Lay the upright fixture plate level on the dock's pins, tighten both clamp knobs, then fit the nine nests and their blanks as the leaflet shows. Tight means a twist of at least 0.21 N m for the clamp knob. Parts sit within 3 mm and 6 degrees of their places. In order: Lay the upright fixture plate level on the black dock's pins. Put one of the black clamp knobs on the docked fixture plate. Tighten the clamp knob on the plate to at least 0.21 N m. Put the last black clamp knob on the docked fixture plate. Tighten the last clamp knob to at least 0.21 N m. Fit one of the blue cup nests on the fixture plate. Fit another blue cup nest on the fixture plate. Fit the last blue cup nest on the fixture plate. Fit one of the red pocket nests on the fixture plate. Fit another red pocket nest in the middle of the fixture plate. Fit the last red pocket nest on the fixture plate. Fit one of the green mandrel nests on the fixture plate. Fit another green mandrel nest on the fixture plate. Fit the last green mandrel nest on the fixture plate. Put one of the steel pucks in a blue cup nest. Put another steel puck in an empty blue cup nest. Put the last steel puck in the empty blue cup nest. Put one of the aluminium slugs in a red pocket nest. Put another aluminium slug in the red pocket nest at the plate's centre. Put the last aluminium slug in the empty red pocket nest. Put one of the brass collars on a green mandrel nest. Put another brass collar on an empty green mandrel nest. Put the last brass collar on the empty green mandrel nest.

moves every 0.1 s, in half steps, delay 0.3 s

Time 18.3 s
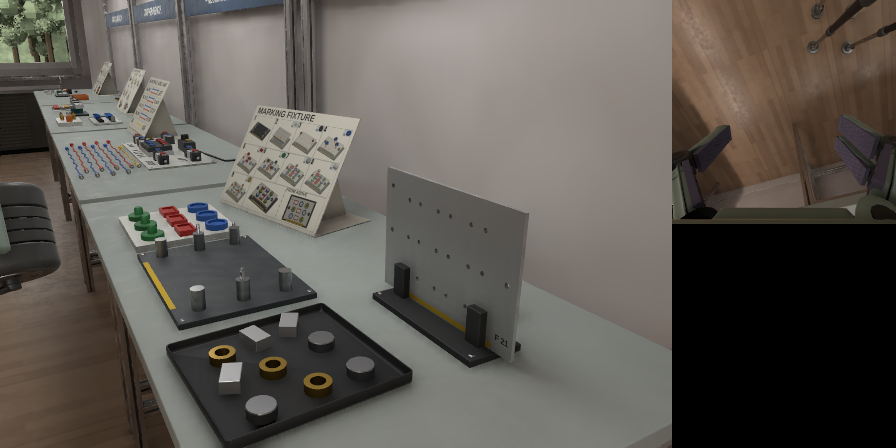C518 R390579303500600500484500599120e416547384

hold
R500494500
R500480500e500482500
R500464500e500464500
R499456498e500456500
R500462500e500460500
R500472500e501468502
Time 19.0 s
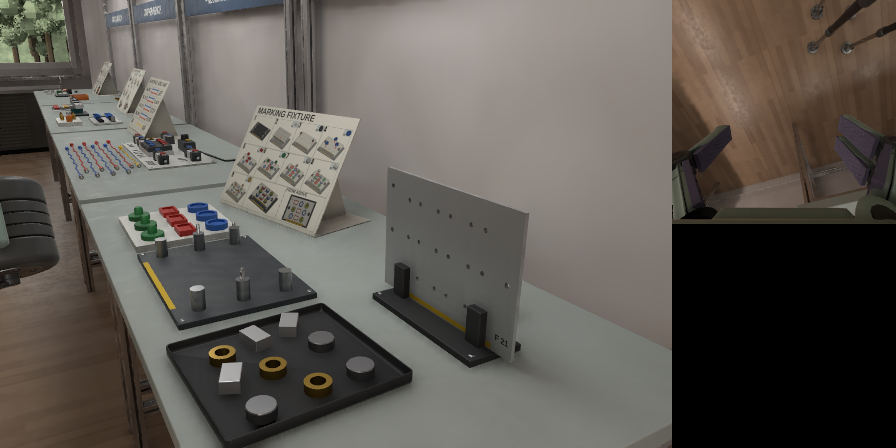C518 R390576303500600500484500599120e416545384

R500488500
hold
hold
hold
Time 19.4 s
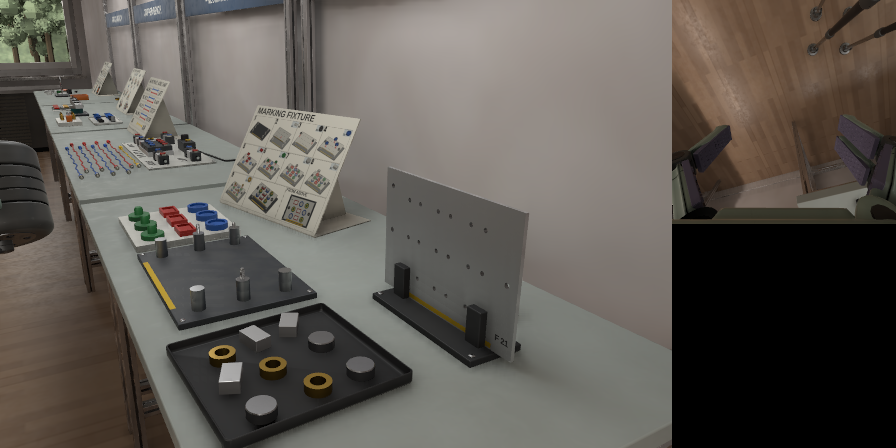C518 R390568303500600500484500599120e416537385

hold
B501500501
B505502505
B513504512
B523507520
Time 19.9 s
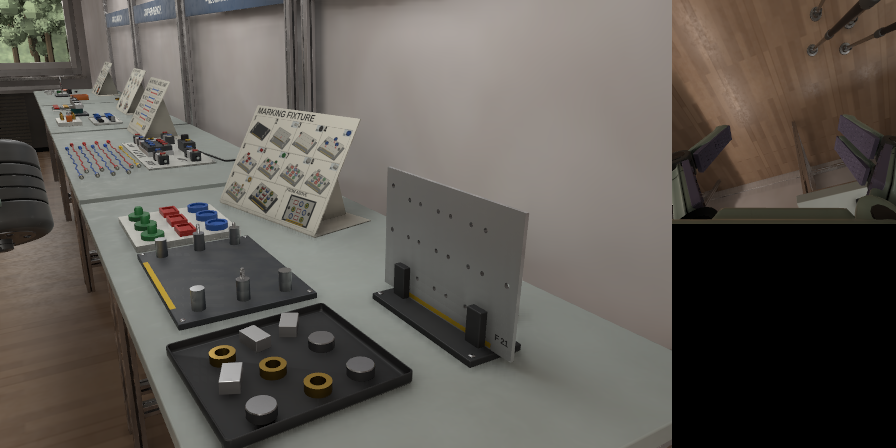C518 R390568303500600500484500599120e416536385

B533510528
B541513535
B548516541
B553518546
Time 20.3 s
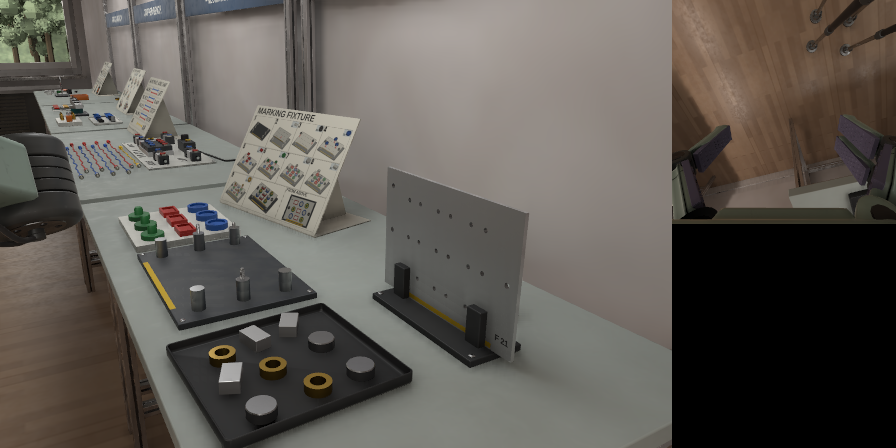C518 R402568314500600500479500598120e424536396

B557519550
B562521555
B563522556
B566524559
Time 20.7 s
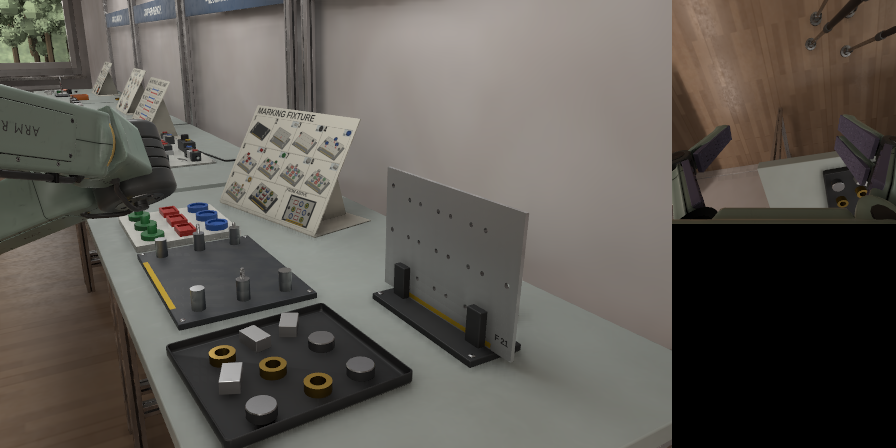C518 R432568343500600500465500594120e442536428

B564523557
B563522556
B560520553
B556519550
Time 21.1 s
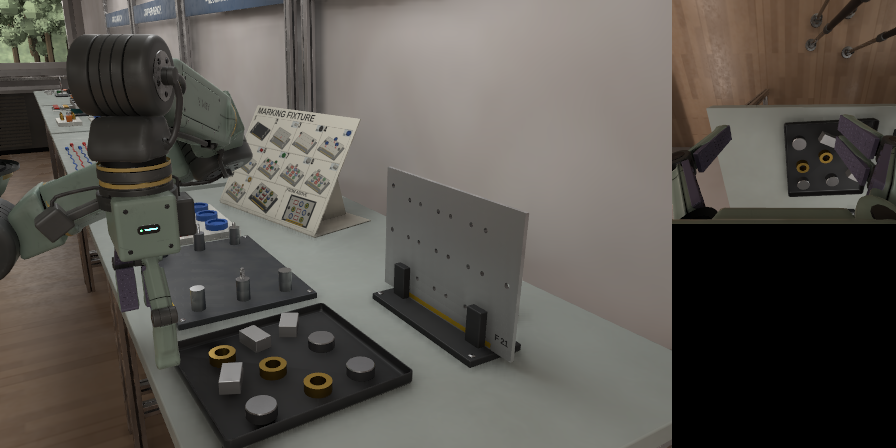C518 R459569380500600500452500587120e455536460

B551518546
B546516541
B538512534
B530509526
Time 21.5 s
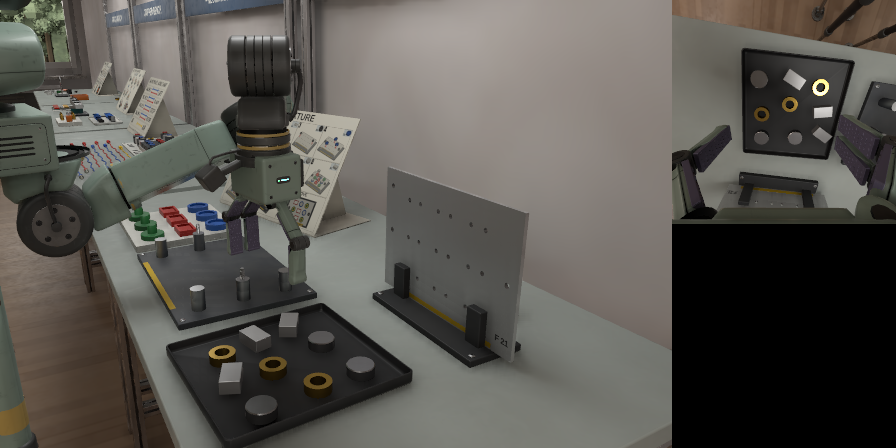C518 R481569422500600500438500579120e464536502

B522506519
B512504510
hold
hold
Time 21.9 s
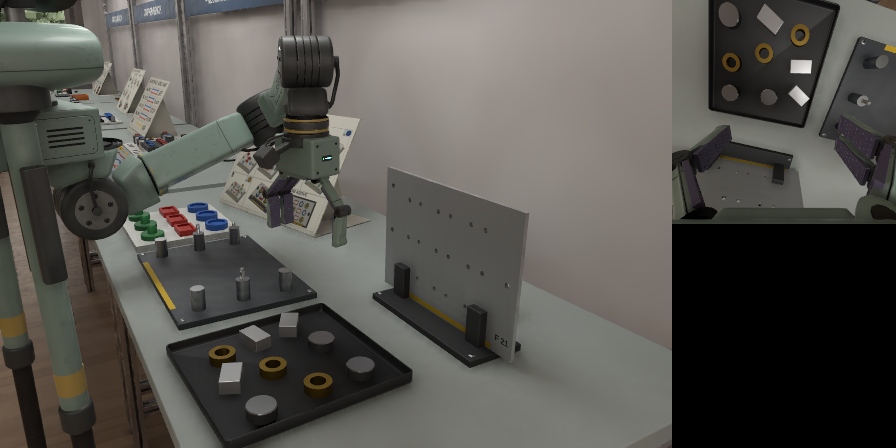C518 R491569450500600500431500573120e467536530

hold
hold
hold
hold
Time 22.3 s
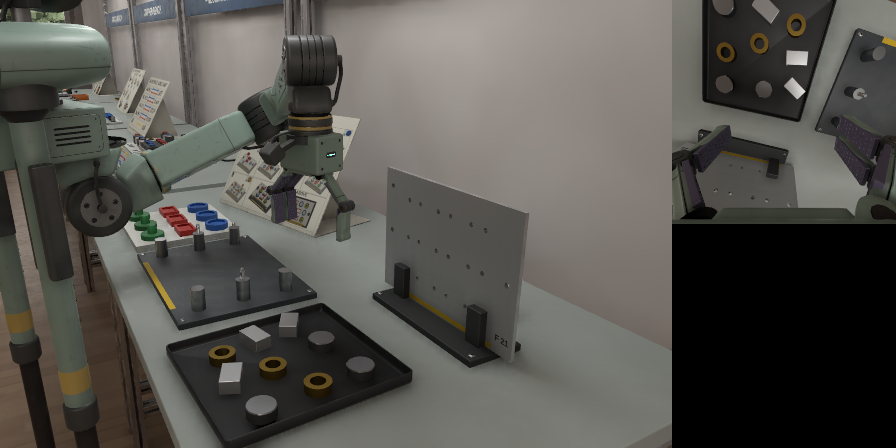C518 R491568452500600500431500572120e467536535

R510494501500492500460
R523490503500484500460
R535482505500476500460
R543478507500468500460
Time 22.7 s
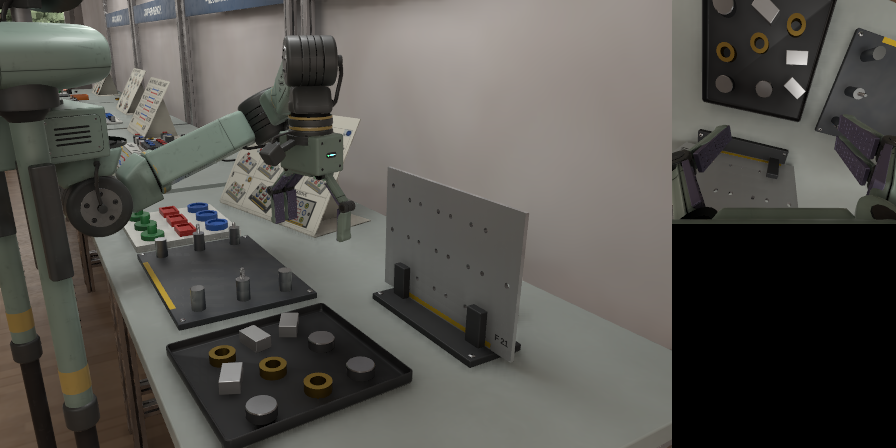C518 R492568453500600500429500570119e467536534

R548476507500464500460
R548476507499464498460
R548474507499464498460
R548474507499464498460
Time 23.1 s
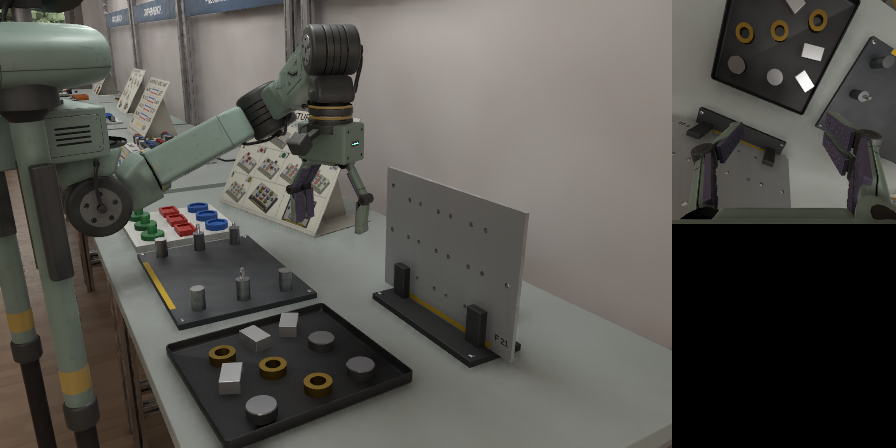C518 R501564454499600500415499553088e467532532

R548474507500466500464
R551476508500464500500
R550476506499464498500
R550476506499464498500
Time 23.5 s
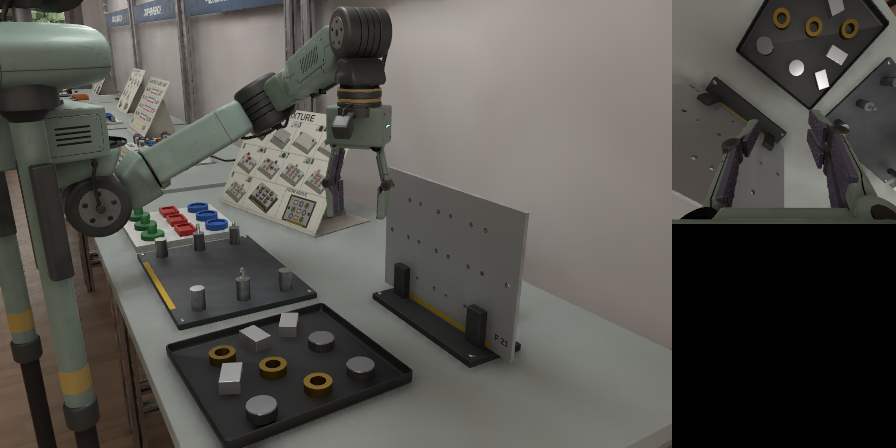C518 R510559455500600499405500532056e467529529

R548476507501466497500
R548474507501466497500
R548474507500464500500
R550474506500464500500
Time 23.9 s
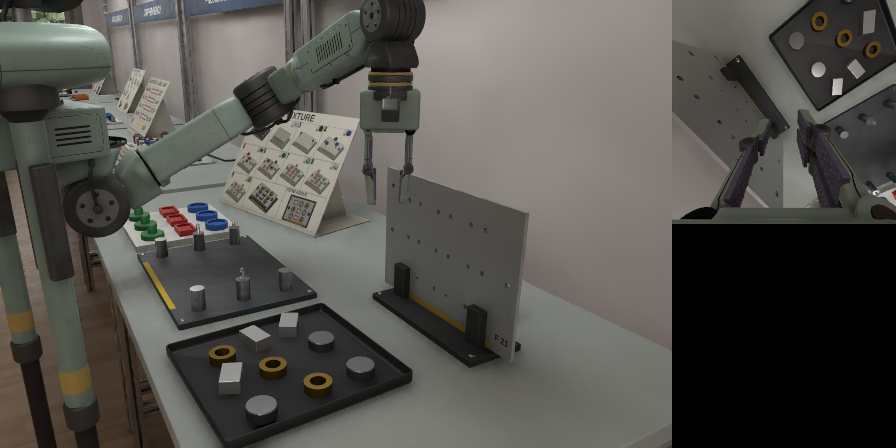C518 R521553457499600499400499505034e468526523

R550476506501464497500
R548478507501466497500
R548476507499466498500
R545480506499468498500
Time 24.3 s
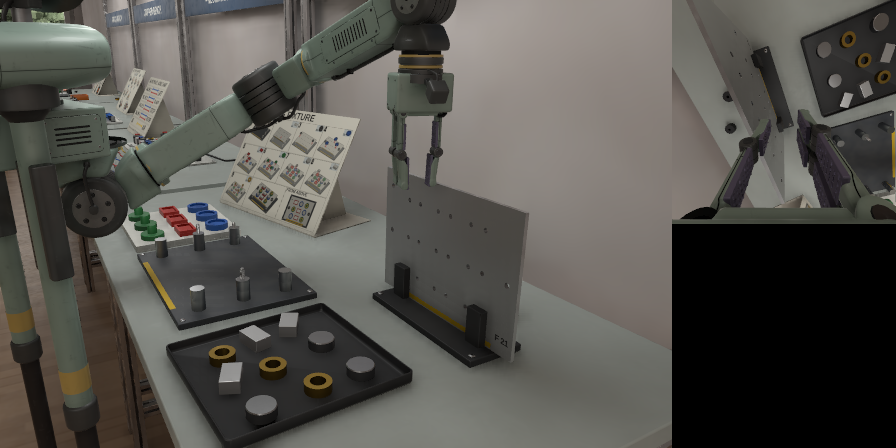C518 R532548458499600499402499479034e469523513

R533498504502476499500
R517516502502488499500
R507518500
hold
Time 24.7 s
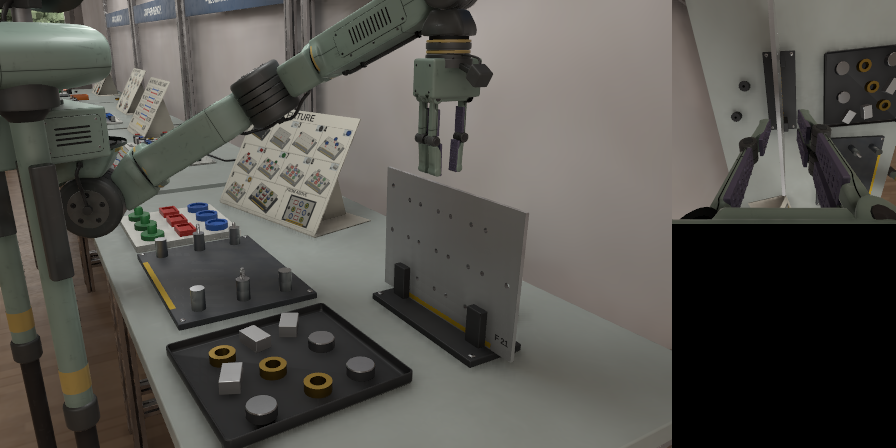C518 R542544459500600498411499454034e471523498

hold
hold
hold
R500518500500498500488
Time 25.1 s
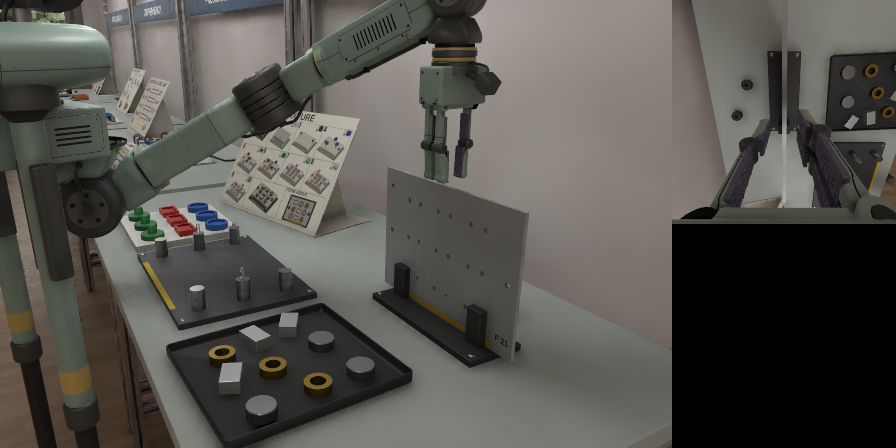C518 R543546459500600499412500453034e471524499

R500540500
R500558500
R502568499
R501568497
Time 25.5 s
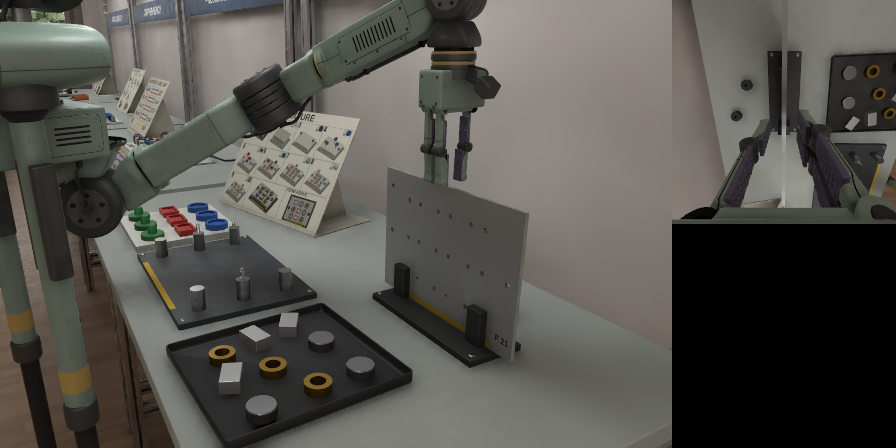C518 R543549459501600499412500452031e471524500

R502564499
R500550500
R500530500
R499512498
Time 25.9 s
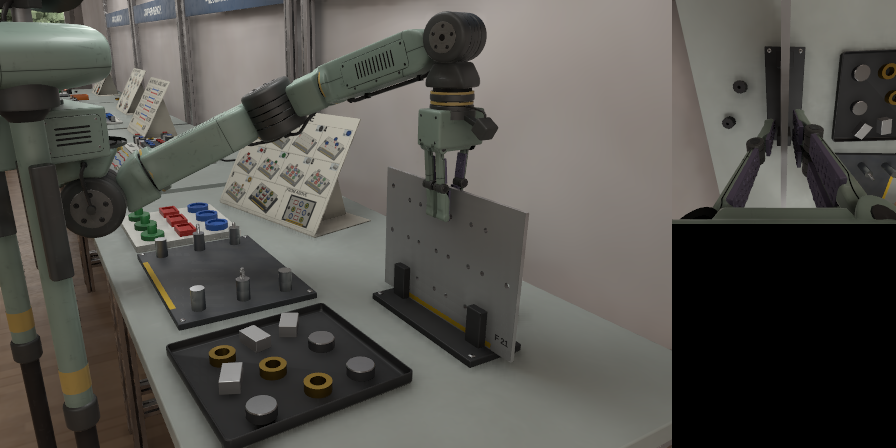C518 R543563459501600499412500452022e473530509

R500504500
hold
R500500500500502500478
hold
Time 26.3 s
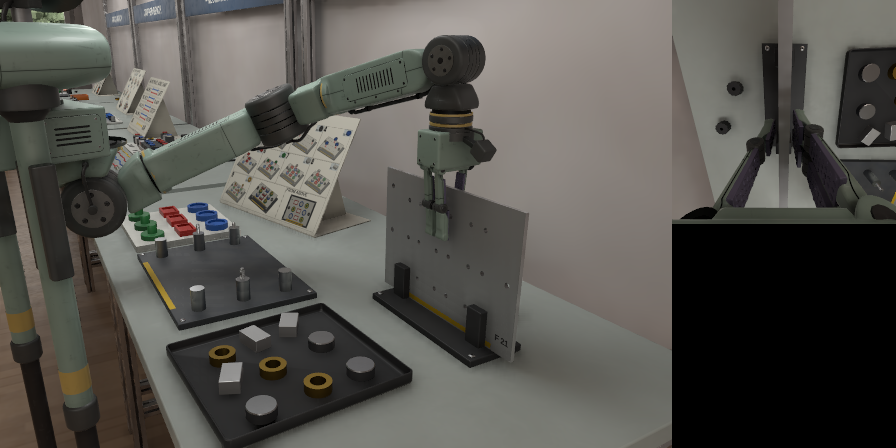C518 R543569459501600499412500452022e474533512

hold
hold
hold
hold
hold
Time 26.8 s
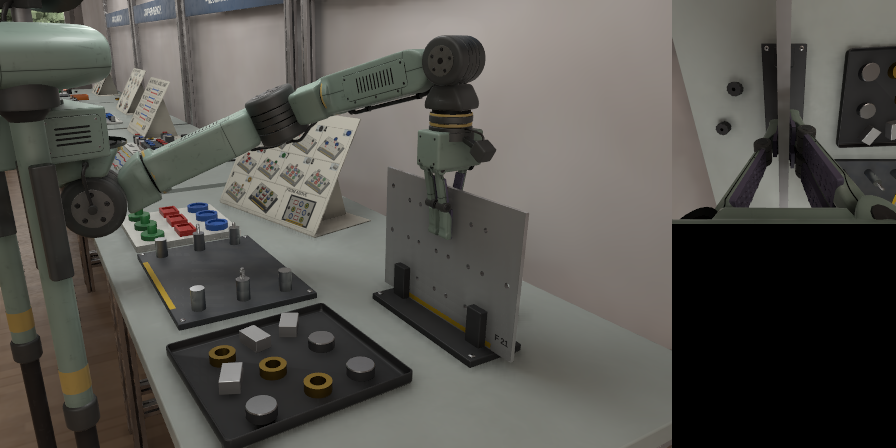C518 R543569459501600499412500453006e474533512

hold
hold
hold
R500482500
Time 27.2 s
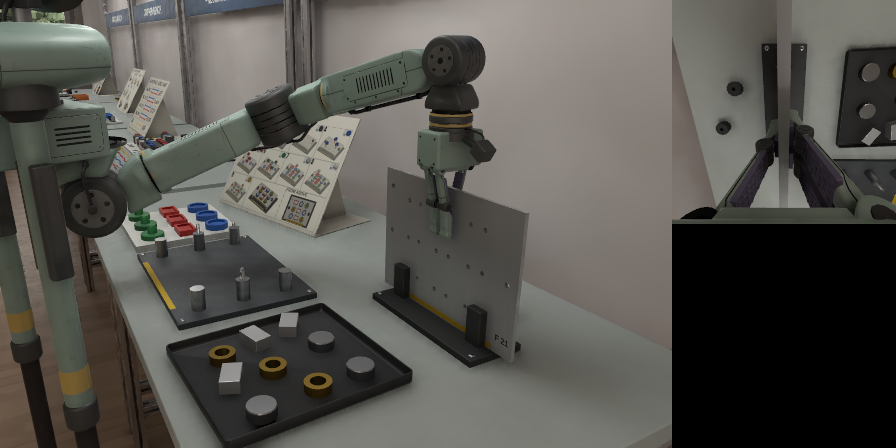C518 R543569459501600499412500452006e474533512

R501462502
R498434501
R497410499
R497408499
R494420501
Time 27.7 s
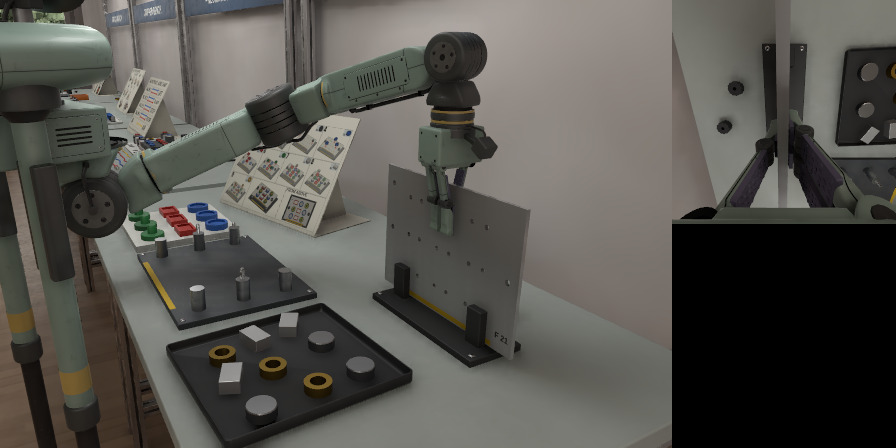C518 R544565459500600499412499452006e473530509

R478440510496498505500
R459454521493498511500
R441474534489500520500e479482552
R428490540486500524500e473478573
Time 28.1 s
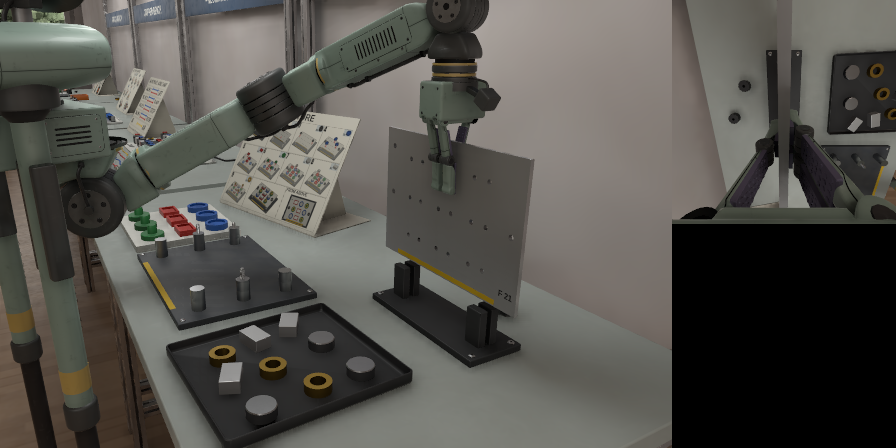C518 R543548460500600499412499453006e471524502

R420496545487500529500e467484579
R420498542485500530500e469492574
R420502542485500530500e469496574
R421504544485500530500e468502572
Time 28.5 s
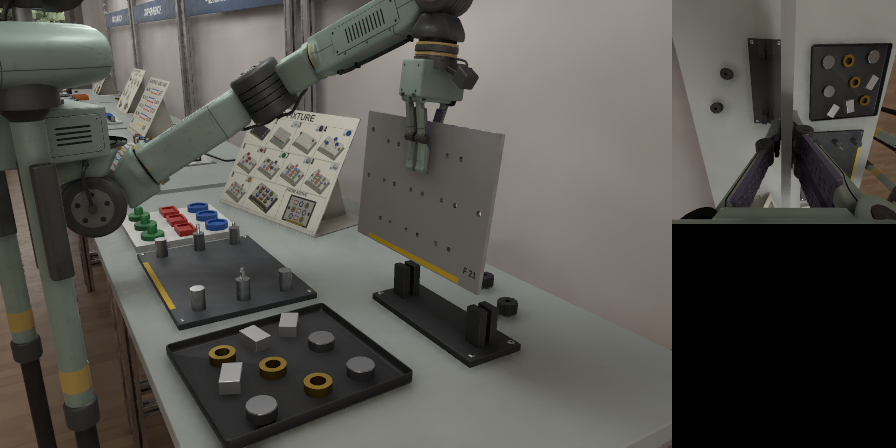C518 R532545466488599491413485453006e468521513

R421506544487500529500e467510570
R423510543485500530500e467516570
R426512543485500530500e469522569
R426516543485500530500e468528568
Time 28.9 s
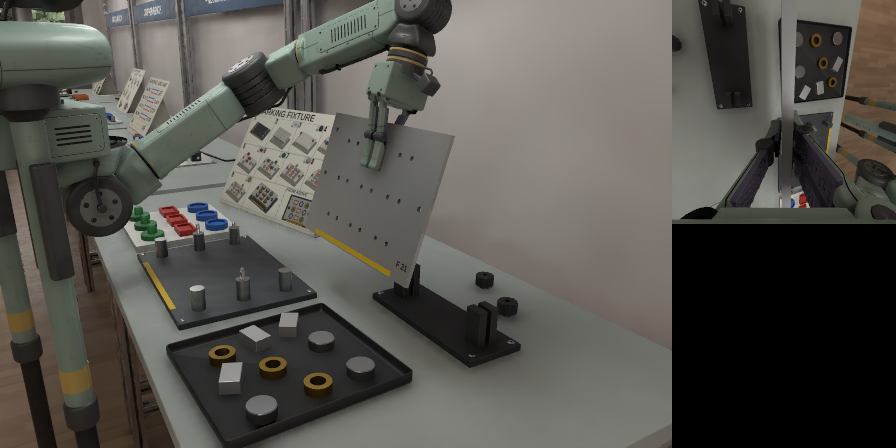C518 R515546475468593480419463455006e461520530

R426518543485502530500e467534566
R427520542483502531500e466536561
R430524543483500531500e464538561
R432528542485500530500e464544558
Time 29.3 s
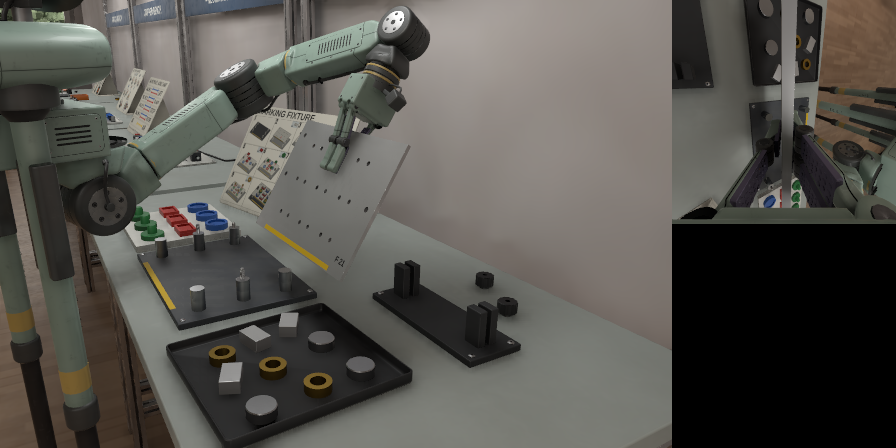C518 R499550484451582471428443460006e453524545

R434532541483502531500e463550556
R435536540483502531500e465550551
R437540539483500531500e461550548
R439542538483500531500e459540540
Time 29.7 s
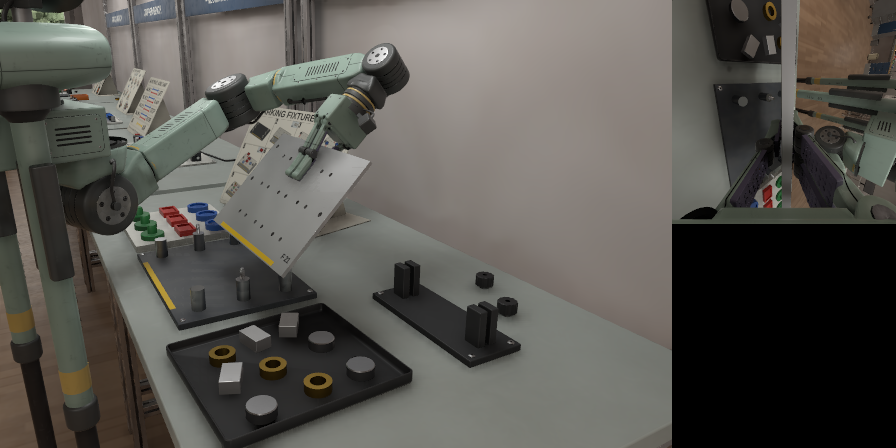C518 R484557493436567462441426467006e445532559

R445546537483502531500e463528531
R447550536483502531500e465512523
R450554534483500531500e472492512
R453560534483500531500e485472497
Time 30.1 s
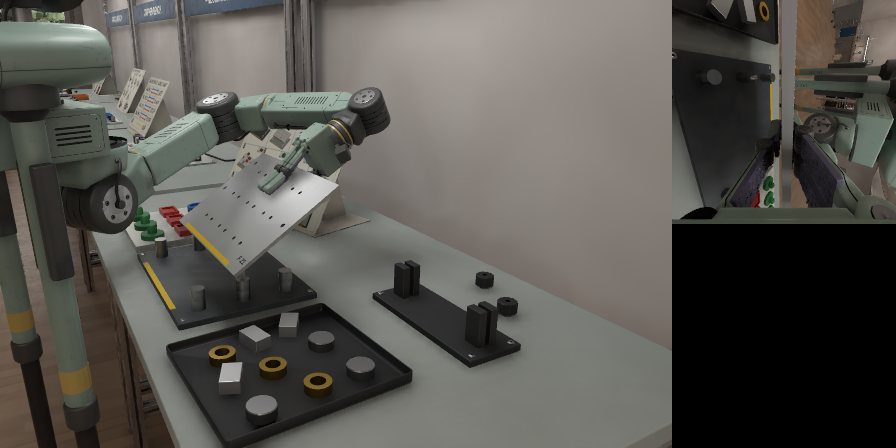C518 R468567502423546455460411478006e434543571

R461558532487502529500e507454480
R467554526487502526500e529446462
R476540519490502519500e536450458
R485524514494502513500e533466465
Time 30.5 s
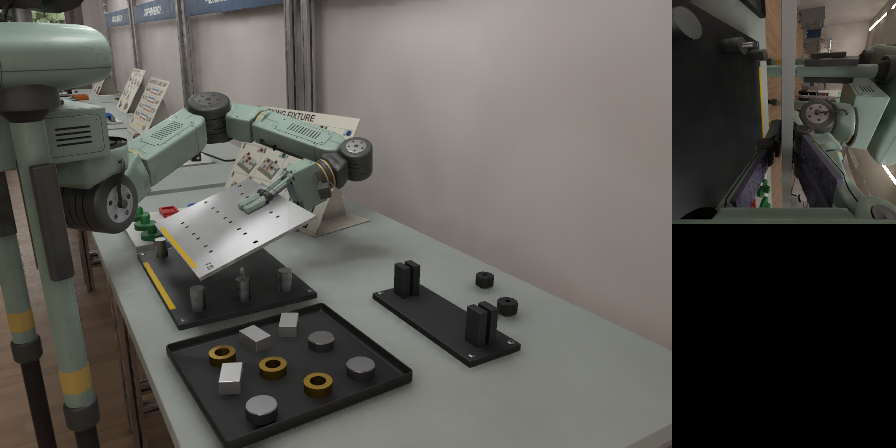C518 R459579509417527452476404488006e430540572

R492508507e520482479
R497498502499500505500e509496492
hold
hold
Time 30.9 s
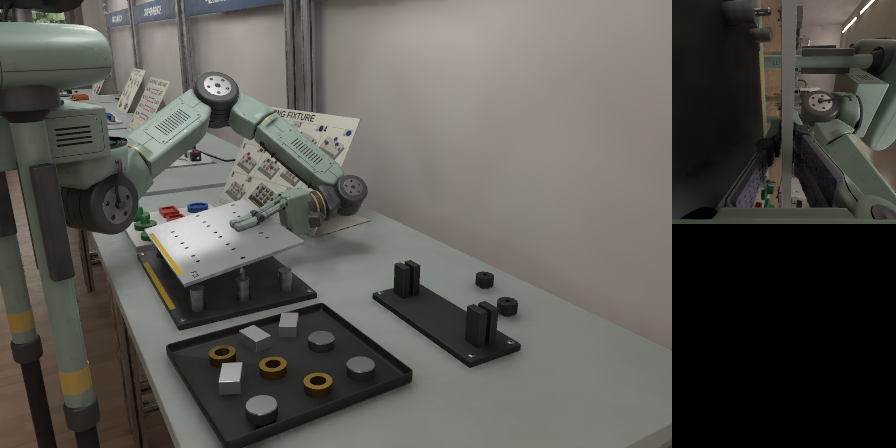C518 R454588513414512451489401494006e435531565

R499502498
R498506497e501526513
R498508497e497532518
R499506498e497530515
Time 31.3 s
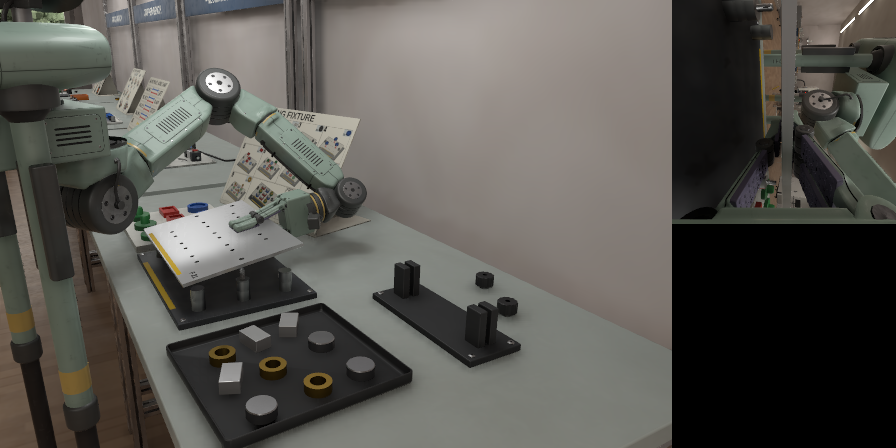C518 R454589513414512451490401494006e436530564

R499506498e498526513
R500504500e498526513
R500504500e498526513
R500504500496500505500e498526513
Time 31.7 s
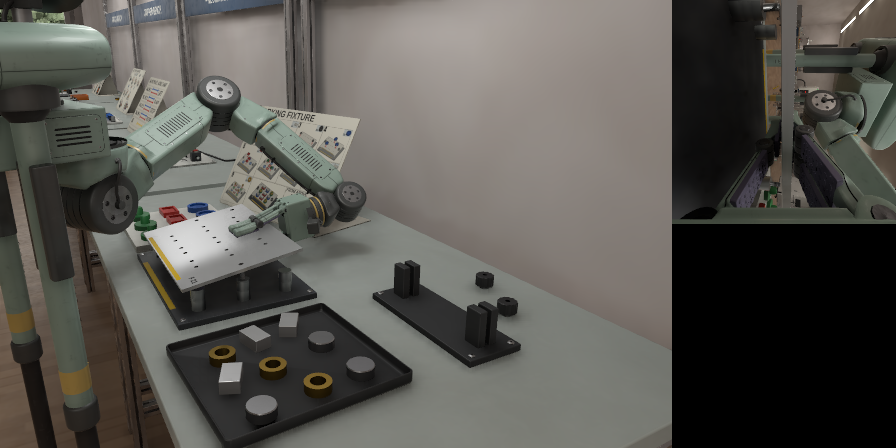C518 R454591513413512451490401494006e435535567

hold
R500498500497500506500
hold
hold
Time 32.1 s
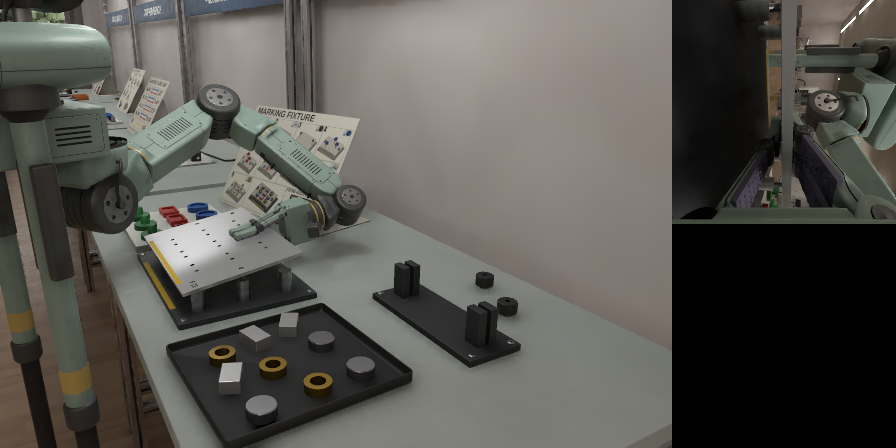C518 R454593513413512451490401494006e434539569

hold
hold
R497494499
hold
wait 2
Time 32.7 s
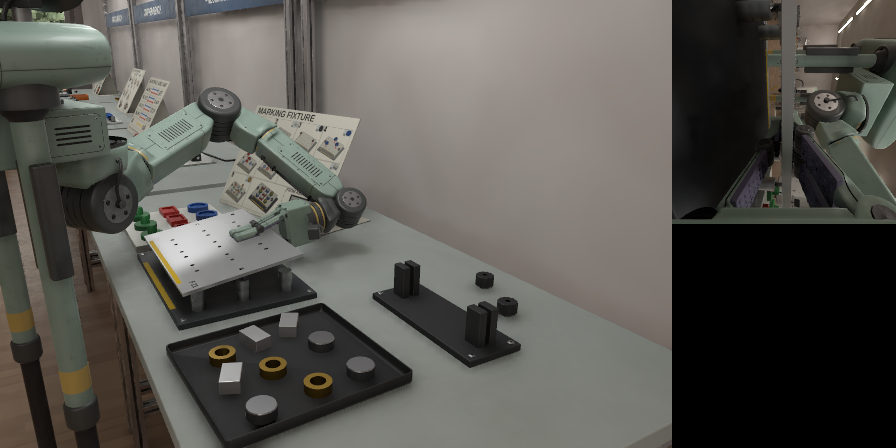C518 R454593513413510451491401495006e434540569

R499502498500500500514e496508505
R499504498500500500521e494520510
R497504499e497514506
R497504499498500501528e499508503
R499506498500500500500
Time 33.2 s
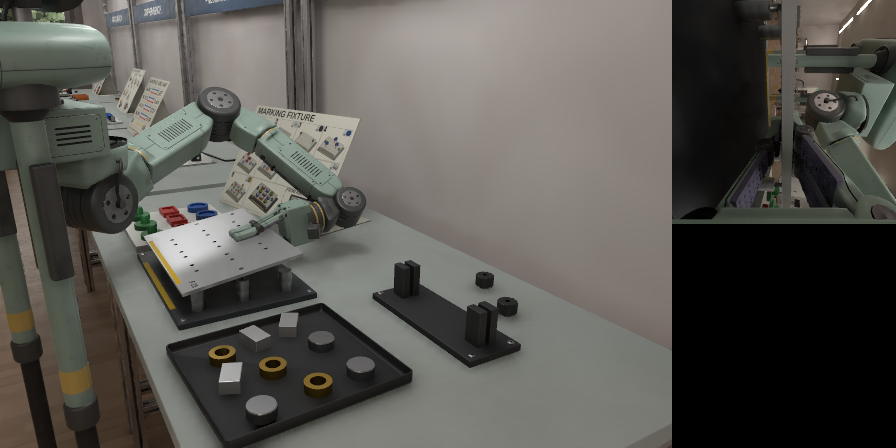C518 R454593513414512451490401494010e433541570

R499506498502498499525
R500504500
R504506502501500497500
R521502513503500494500
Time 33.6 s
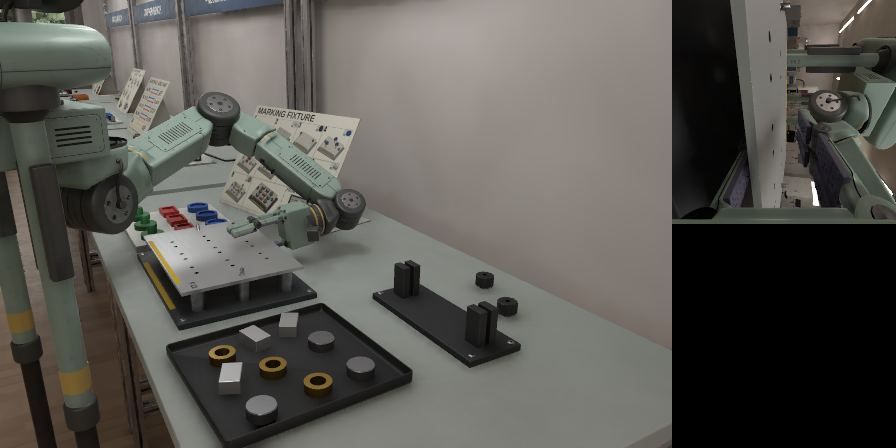C518 R453595513413511451490401495039e434542571

R539496523507500489500
R552492530512500481500e517472481
R558490531514500476500e519456473
R551486528516500472500e506464483
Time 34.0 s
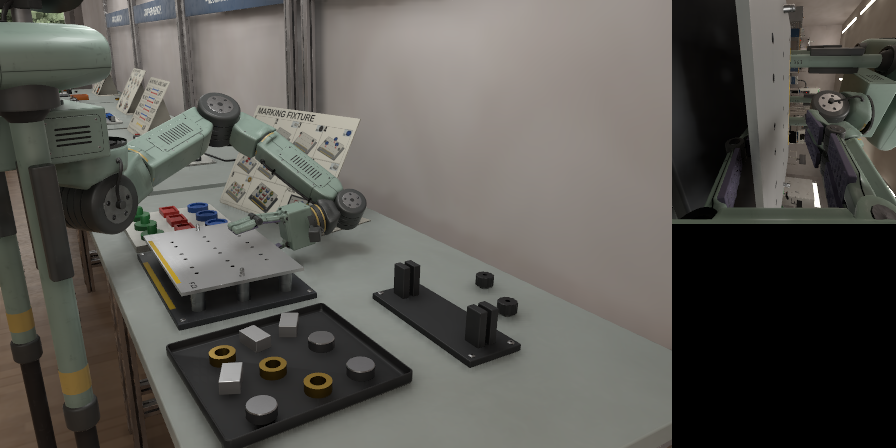C518 R455595514414514451488401493055e434543571

R536482523514500473500e489480497
R522476515515500475500e479476500
R514472508515500475500e473472502
R506470503515500475500e465476507
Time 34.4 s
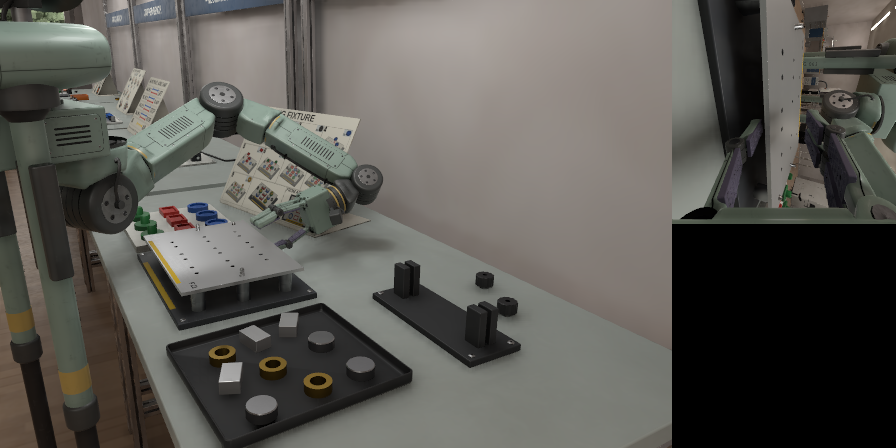C518 R468593521419535453470406483055e435535567

R503470501515500475500e462482510
R501468502514500473500e460484511
R501470502514500473500e462488510
R503476501515500475500e465496511
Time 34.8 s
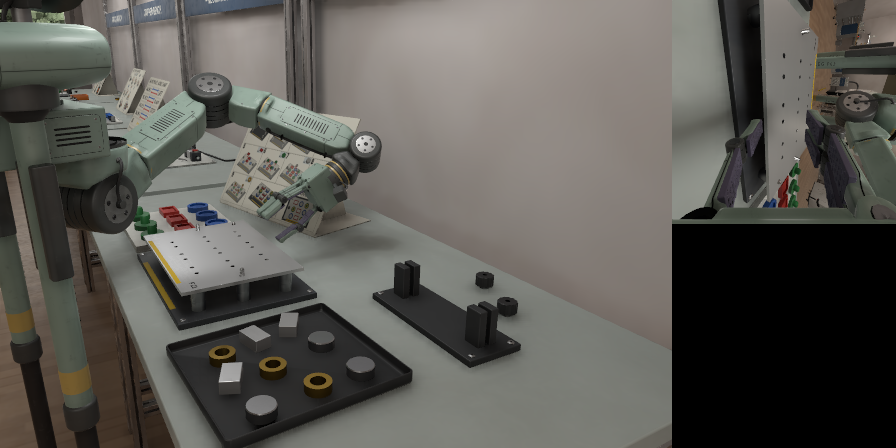C518 R470587522426552458455415474055e431531568

R503482501515500475500e469502514
R504488502514500476500e471506514
R504492502513500474500e470510515
R504496502514500476500e473512513
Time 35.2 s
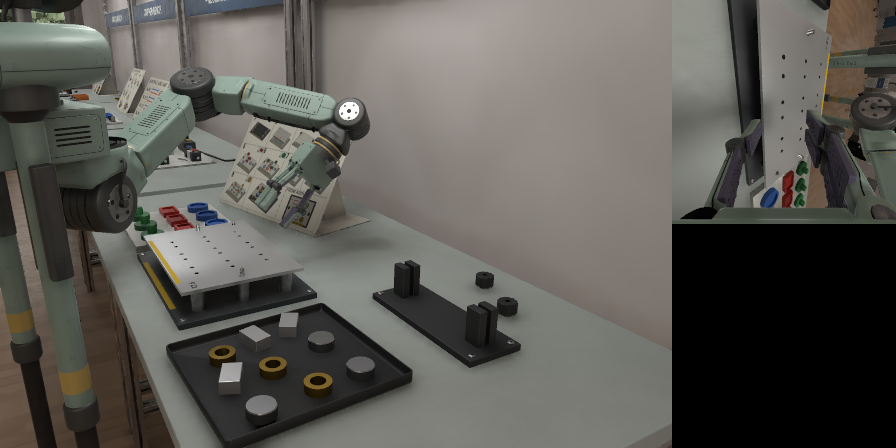C518 R471581523440573466437431464055e421529571

R505496504515500475500
R506494503514500473500
R505494501514500473500e474500506
R506494503515500475500e479514512
